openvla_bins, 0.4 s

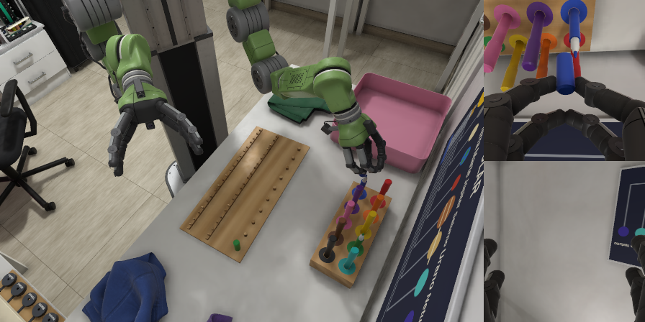R -152 -13 587, 34 85 -41, 93 -26 24, 126, tips 18 -74 147, 18 74 147, -18 74 147, -18 -74 147. L 324 14 811, 50 77 39, 64 -64 43, 11, tips 18 14 146, 18 -13 146, -18 -4 143, -18 7 143. Base. Camera 1634, -7 -60 -80

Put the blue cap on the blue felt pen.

128 128 128 128 128 128 255 128 128 128 128 128 128 128 128 128 128 128 128 136 125 129 128 128 126 0 128 128 128 128 128 128 128 128 128 128 128 128 128 128 128
